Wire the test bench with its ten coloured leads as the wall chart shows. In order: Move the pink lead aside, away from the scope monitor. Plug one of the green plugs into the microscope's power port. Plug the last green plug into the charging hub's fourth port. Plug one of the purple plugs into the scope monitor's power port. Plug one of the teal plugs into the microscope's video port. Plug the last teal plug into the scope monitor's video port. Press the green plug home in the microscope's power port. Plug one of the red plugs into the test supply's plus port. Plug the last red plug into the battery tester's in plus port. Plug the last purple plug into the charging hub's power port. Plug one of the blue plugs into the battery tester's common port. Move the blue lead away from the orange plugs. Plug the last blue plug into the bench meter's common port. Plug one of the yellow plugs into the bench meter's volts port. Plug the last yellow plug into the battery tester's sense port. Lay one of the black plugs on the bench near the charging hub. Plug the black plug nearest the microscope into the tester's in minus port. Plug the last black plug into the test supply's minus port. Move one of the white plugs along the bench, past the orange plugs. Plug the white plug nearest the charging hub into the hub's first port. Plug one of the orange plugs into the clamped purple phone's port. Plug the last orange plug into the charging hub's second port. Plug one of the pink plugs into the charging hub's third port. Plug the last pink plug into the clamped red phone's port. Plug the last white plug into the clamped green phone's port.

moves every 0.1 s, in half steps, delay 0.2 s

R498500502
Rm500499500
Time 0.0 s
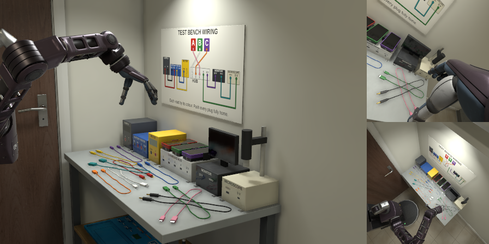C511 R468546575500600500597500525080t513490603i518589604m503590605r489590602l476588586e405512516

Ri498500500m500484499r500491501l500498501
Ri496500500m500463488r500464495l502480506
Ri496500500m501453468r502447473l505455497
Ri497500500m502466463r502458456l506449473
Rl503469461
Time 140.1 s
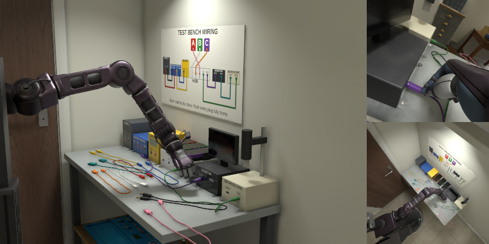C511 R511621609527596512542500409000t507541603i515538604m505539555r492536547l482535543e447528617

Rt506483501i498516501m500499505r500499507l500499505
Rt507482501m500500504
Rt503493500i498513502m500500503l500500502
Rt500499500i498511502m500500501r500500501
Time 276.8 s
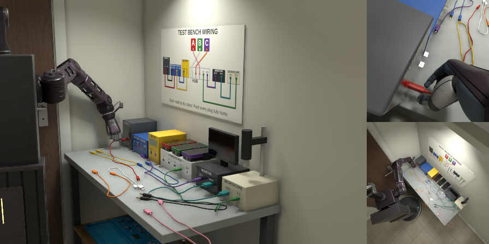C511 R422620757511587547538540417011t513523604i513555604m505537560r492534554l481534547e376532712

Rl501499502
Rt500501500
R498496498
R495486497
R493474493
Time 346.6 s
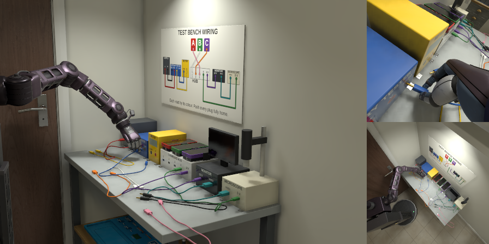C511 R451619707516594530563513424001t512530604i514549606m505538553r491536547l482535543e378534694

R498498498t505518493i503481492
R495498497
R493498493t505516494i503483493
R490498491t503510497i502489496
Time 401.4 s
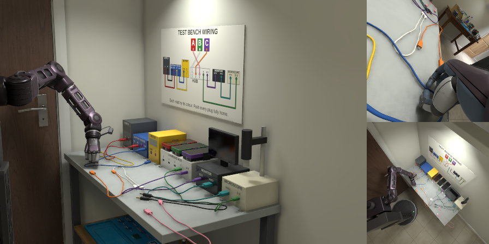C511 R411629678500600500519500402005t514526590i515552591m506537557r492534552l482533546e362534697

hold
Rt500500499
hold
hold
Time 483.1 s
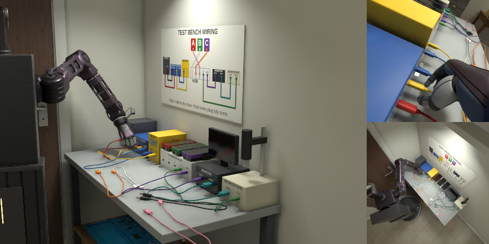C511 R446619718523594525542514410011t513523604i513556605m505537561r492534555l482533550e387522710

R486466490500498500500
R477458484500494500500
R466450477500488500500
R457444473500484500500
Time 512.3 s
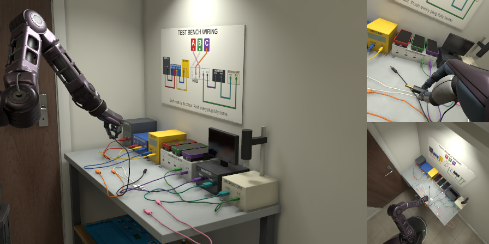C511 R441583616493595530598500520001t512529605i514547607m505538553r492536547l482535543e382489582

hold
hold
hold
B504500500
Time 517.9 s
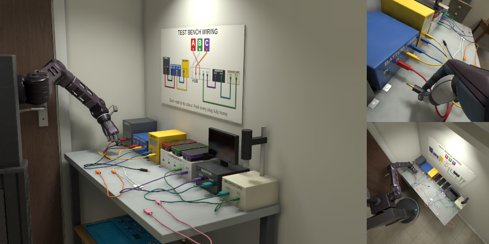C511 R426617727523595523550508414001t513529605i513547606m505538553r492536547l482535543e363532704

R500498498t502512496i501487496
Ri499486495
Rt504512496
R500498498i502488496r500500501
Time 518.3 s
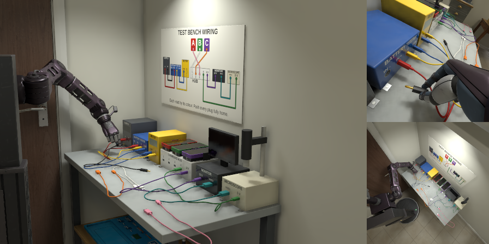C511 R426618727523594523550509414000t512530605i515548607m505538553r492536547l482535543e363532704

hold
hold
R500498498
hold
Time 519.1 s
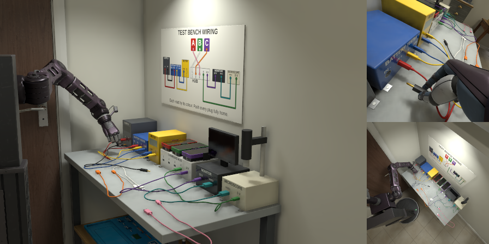C511 R426618727523594523550509414001t513529605i513548607m505538553r492536548l482535543e363532704

R528504511502498502500
R522500509
R517500507
hold
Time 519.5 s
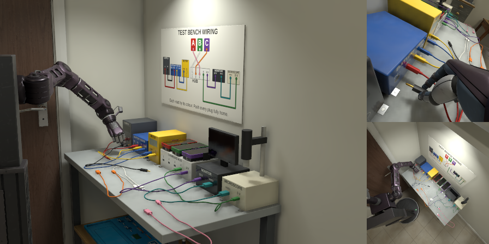C511 R431619730522595523550509414001t513529605i514548607m505538553r492536547l482535543e369535704

hold
hold
hold
hold
R504498497
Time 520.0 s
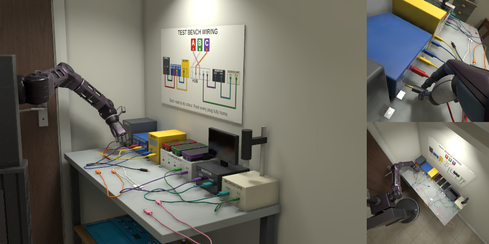C511 R434619731521595524550511414001t513530605i516548607m505538553r492536547l482535543e371536704

R508498497e500512502
R508500497
R502500498
Rt503514495i500486495
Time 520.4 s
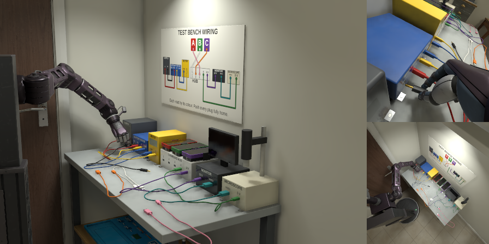C511 R436619731521595524550510414001t513530605i516548607m505538553r492536547l482535543e371536704

hold
hold
hold
hold
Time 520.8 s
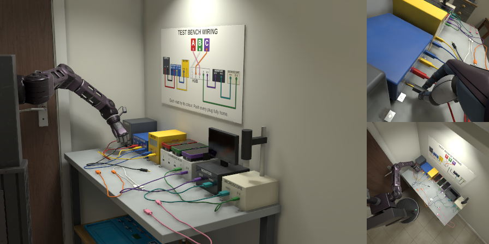C511 R436619731521595524550511414000t513530605i513548607m505538553r492536547l482535543e371537704

R496498501
R494498503
R496498503t502513496i502486496
R500498502
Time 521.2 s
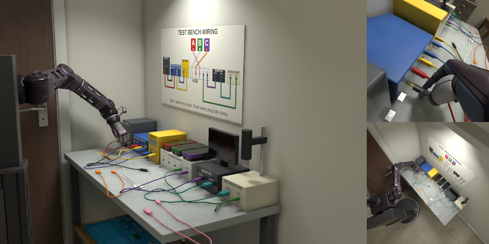C511 R436619731521595524551511414000t513530605i513548607m505538553r492536547l482535543e371537704

R504498501
R506498501
hold
hold
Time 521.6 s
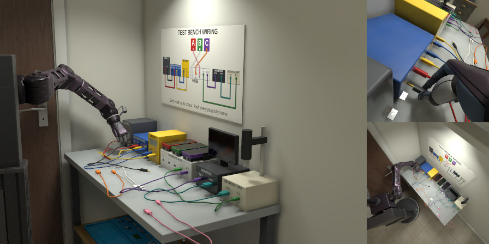C511 R436619732521595524550511414001t513529605i513548607m505538553r492536547l482535543e371538704

Ri502488496
hold
R500498498t502513496
Rt502514496i502486496e496508501
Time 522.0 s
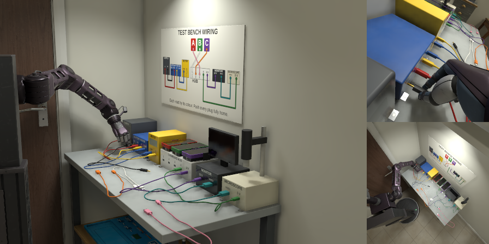C511 R436619733521595524551511414001t513529605i513548607m505538553r492536547l482535543e372538704

R502498500500502500500
R502498502498504500500
R505496503e506514501
R507498503500502500500t504515495i503484495e504516501
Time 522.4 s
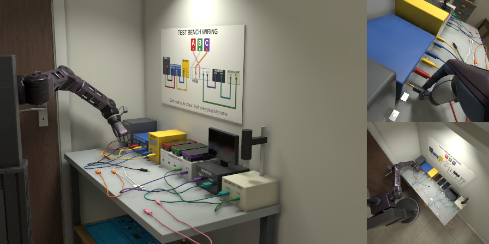C511 R437619733522595524550510414001t512530605i513548607m505538553r492536547l482535543e371539705

R507498503500502502500t504517494i503482494
R507498505500504502500t505519493i504480492
R507498507t505521492i504478491
R507498505500502500500t505523490i504477490
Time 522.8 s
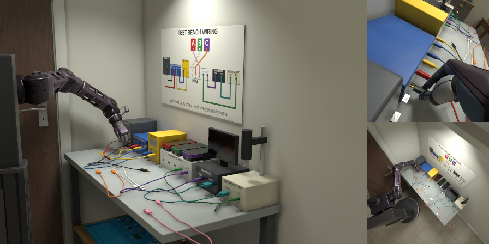C511 R437619733521595522548510413000t511530605i513548607m505538553r492536547l482535543e372541705

R505498505500502500500t506525489i505475488
R505498505500504500500i505475489
R509498505500504500500t506523490
R509498505
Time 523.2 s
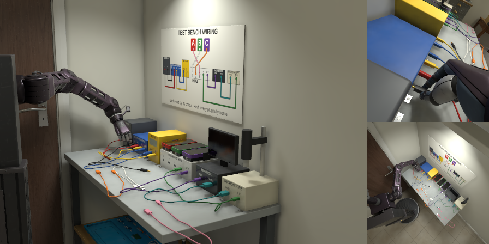C511 R438618734521595521546510412000t511531605i513548607m505538553r492536547l482535543e374542704

hold
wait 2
R502498500500500500500t509525489i506470486
R498498498t508520492i505475490
Rt502507498i501492498
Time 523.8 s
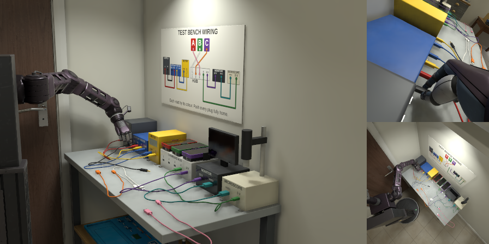C511 R439618734521596521544509411000t509532604i513549607m505538553r492536547l482535543e376543704

Rt499499500i500502500
Rt499497500i499504500
Rt500496500i499505500
Rt502492499i499509498m500499504r500498502l500498502
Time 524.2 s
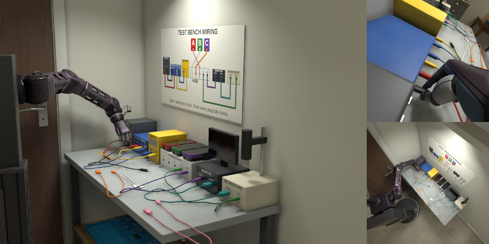C511 R439618734521596520544509411001t509530605i513549607m505538553r492536547l482535543e376543704

Rt503494499i499509497m500500504r500497503l500499502
Rt503498500i500504498m500498505r500499505l500498505
Rt502501500i500500499m500498504r500500503l500499503
Rm500499503r500500502l501498503
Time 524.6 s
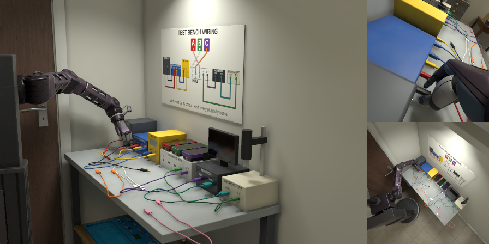C511 R439618734521596520544509411010t511523604i512555606m505537556r492534549l482534544e376543704

Ri500497500m500500502r500500502l501499502
Rm500500502l501500501
Rm500500502r500500502l500500501
Rm500501501
R497498496m500501501r500500502l500500501
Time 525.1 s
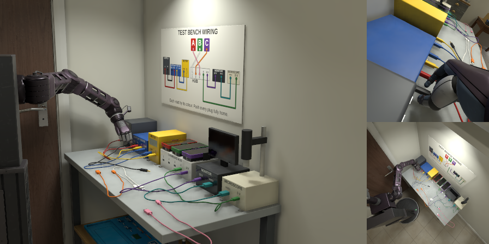C511 R439618734521596520544509411008t512524604i513555605m505535561r492534553l482532549e375543704

R493498495500496498500
R488500492500494498500m500501501
R486502490502492498500
R486502490502492498500
R487502492501492496500
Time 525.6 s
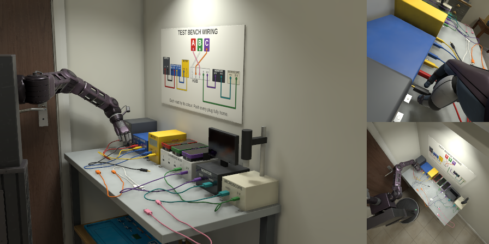C511 R438618734521596521546509412008t512524604i513554605m505536562r492534555l482532550e373542705

R487500492501494496500
R491500493500496498500
hold
hold
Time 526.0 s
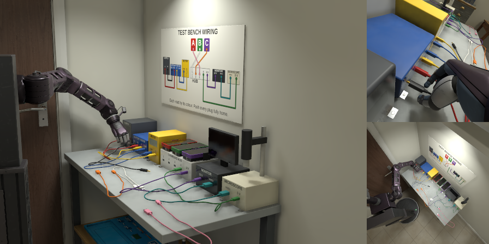C511 R435619733522595523551509414008t512524604i513554605m505537562r492534555l482532550e369541705

Rt500504500i500496500
hold
Rt500504500i500496500
Rt500504500i500496500
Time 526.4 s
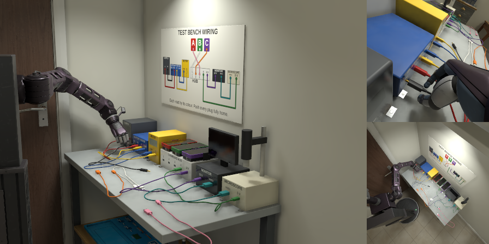C511 R435619732522595523552508415006t513526604i513552605m505537562r492534555l482532550e368541705

Rt500504500i501496500
Rt500504500i501495500
Rt500504500i500499500
Rt500504500i500501500
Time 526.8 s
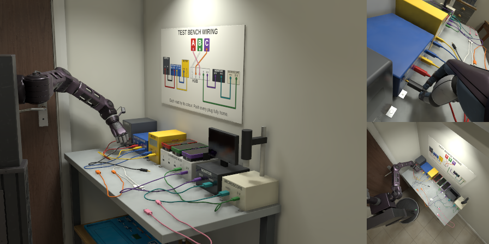C511 R435619732522595523552508415000t513530604i513548605m505537562r492534555l482532550e368541705

Rt500505500
Rt500505500
Rt500505500
Rt501506499
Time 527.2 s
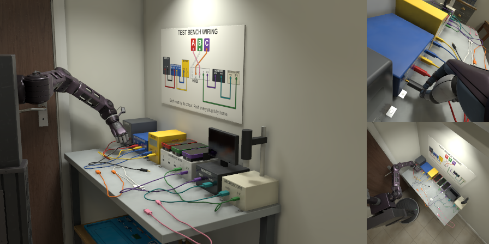C511 R435619732522595523552508415000t512534605i513549606m505537562r492534555l482532550e368541705

Rt501509497i501490497r500500499
Rt502513495i502485495m500500497r500500497l501500498
hold
R502498500500502500500t502515493i503484494m500500497l501500498
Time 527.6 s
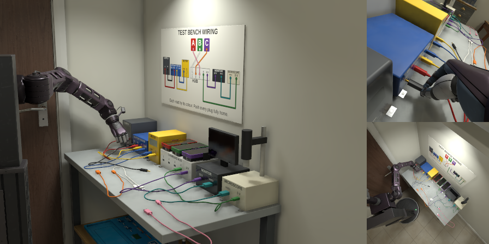C511 R435619732522595523552508415000t512537605i513548606m505537562r492534555l482532550e368540705

R505498503500504500500t502518492i503482492m500500497r500500498l500500498
R507498503500506500500t503520491i504481491r500500498l500500498
R509496505502508500500t504521489i503479489m500500497r500500498l500500498
R509498507502510500500t504523488i504477488r500500498l500501498
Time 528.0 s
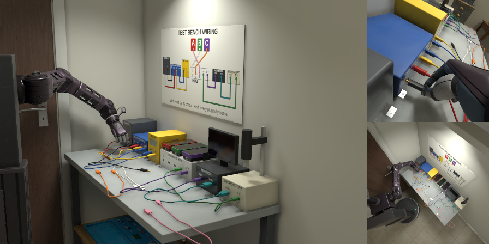C511 R435619732522595522550508414000t512539604i515545605m505537558r492534552l483532547e369541705

R510498509502510498500t506523487i505477487m500500498r500500498
R512500510502508498500m500500498r500500498l500501498
R514500510502506498500m500500498
Rm500500498r499501498l500501499
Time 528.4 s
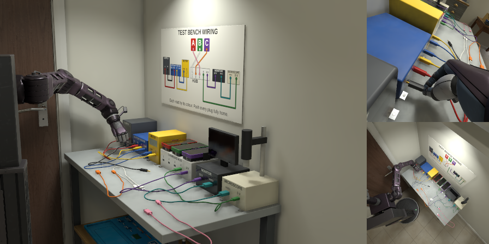C511 R435619733524595520543508410000t509541603i514545605m505537555r492534549l482533545e371543705

R511500504500500500500m500501498
hold
Rr500501499l500501499
hold
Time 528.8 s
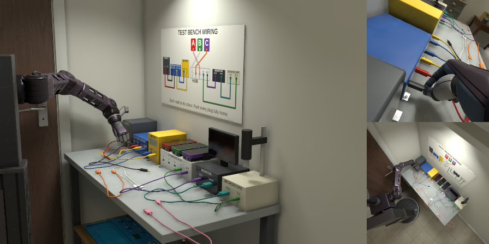C511 R436619734524595520541508409000t509541603i514545605m505538553r491535548l482534543e373544705

R504498501r500501499
R500498500t507522488r500501500
R498498498500500500500t506519490i504479489m500499500l500500501
Rt505505497i502491495m500498503r500500501
Rt504489501i500505500m500499507r500498505l501499504
Rt503484501i498510500m500499508r500498508l501498504
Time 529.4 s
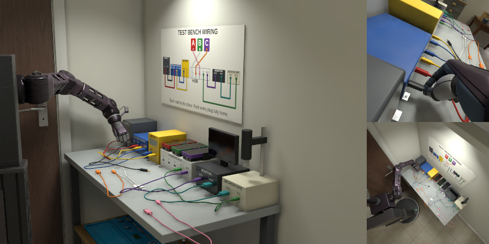C511 R436619734524595520541508409000t509541603i514545605m505538553r492536547l482535542e373544705

Rt502484501i498511501l500499503
Ri498511501
Rt500497500i498510501m500500501l500500501
Ri499509501l500500501
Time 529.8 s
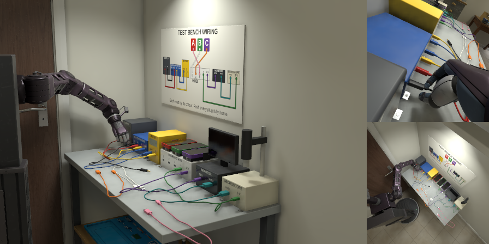C511 R436619734524595520542508409004t513527604i513550604m506536561r492534554l482534547e373544705

Ri500500501l500500501
Ri501496500l500500501
Rl500500501
Rl500500501
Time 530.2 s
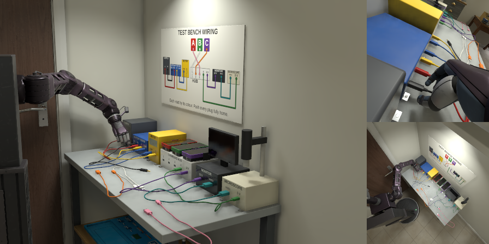C511 R436619734524595520541508409012t513523604i512559605m506536562r492534555l482534548e373544705

R497492496
R495480495
R488468492500498500500l501500501
R482460487500496500500
